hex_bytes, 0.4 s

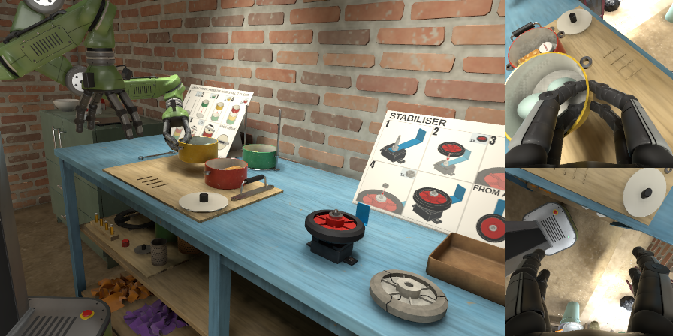R -336 176 837, 2 100 4, 93 -1 -36, 126, tips 18 -74 147, 18 74 147, -18 74 147, -18 -74 147. L -239 297 1186, 22 73 -65, -98 14 -17, 0, tips 19 4 145, 18 -8 146, -18 -5 145, -18 7 145. Base. Camera 396, 1 29 96, 100 -4 0

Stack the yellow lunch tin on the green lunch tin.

80080080080080080000080080080080080080080080080080080080097F61C706A1A7895D1FFF800800800800800800800800800800800800800800800
